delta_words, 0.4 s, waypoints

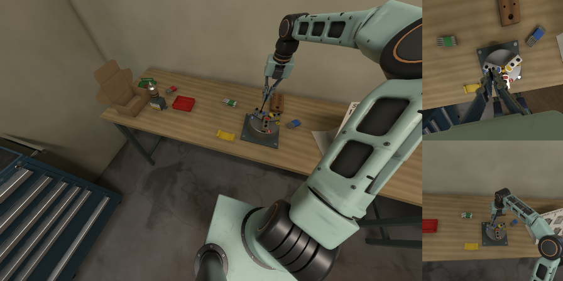R 269 457 554, 2 100 2, 97 -1 -25, 5. Base. Camera 1517, 0 84 55, 100 0 0

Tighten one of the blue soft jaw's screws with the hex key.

R down 4 close 5 B500499500
